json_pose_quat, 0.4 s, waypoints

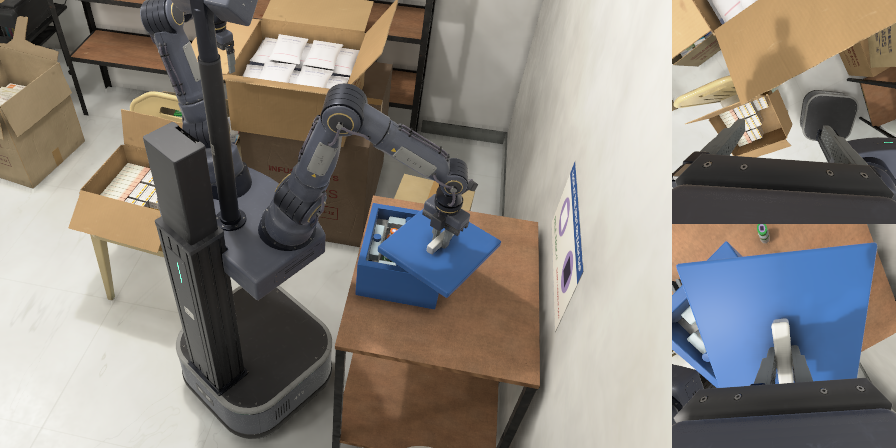R 266 -522 215, 1 0 -100, 4 -100 0, 20. L 311 455 292, 0 0 -100, 0 -100 0, 110. Base. Camera -754 -1111 1436, 51 48 -72, 71 -71 2
{"right": {"position": [0.266, -0.522, 0.215], "rotation": [0.001, -1.000, -0.018, -0.005], "gripper": 0.020}, "left": {"position": [0.311, 0.455, 0.292], "rotation": [0.000, -1.000, 0.000, 0.001], "gripper": 0.110}, "base": [0.000, 0.000, 0.000]}

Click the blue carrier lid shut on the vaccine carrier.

{"right": {"position": [0.262, -0.432, 0.217], "rotation": [0.001, -0.972, -0.233, -0.005], "gripper": 0.010}, "left": {"rotation": [0.000, -1.000, 0.000, 0.000]}}
